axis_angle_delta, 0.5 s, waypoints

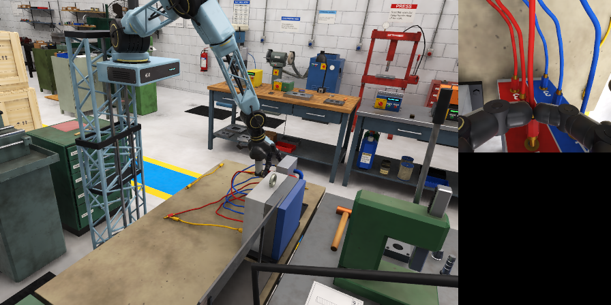R 712 -9 163, 21 30 -93, 8 94 32, 0, tips 0 -15 158, 30 95 177, 0 9 161, -30 95 176. Base. Camera 925 -1160 746, -29 87 -40, 94 34 5

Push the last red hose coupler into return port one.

position: 0.7 0.0 0.1; rotation: 0.50 -0.80 -0.33 0.2; thumb: 0.0 0.5 -0.3; index: 0.0 0.0 0.0; middle: 0.0 -1.0 -0.6; ring: 0.0 -0.1 0.0
base: 0.0 0.0 0.0
